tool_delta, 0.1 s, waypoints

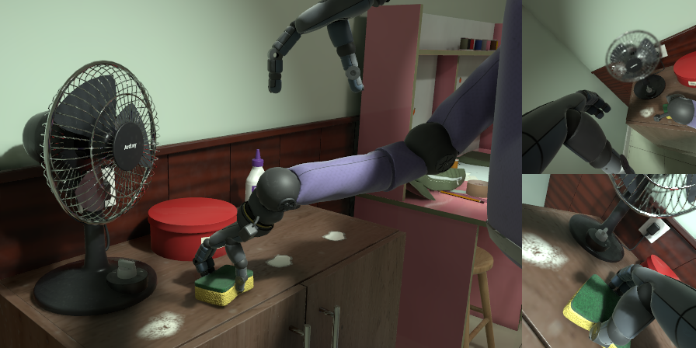R -57 398 819, 1 100 0, -85 1 53, 48, tips 17 6 106, 26 70 106, 7 70 106. L 69 41 640, 0 100 0, 100 0 5, 83, tips 17 11 104, 26 -92 107, 7 -92 107. Camera 1225, 1 24 97, 100 -2 0

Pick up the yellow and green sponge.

R500500498500500499481t500510500i500492499m500495500 L501500500500500500500
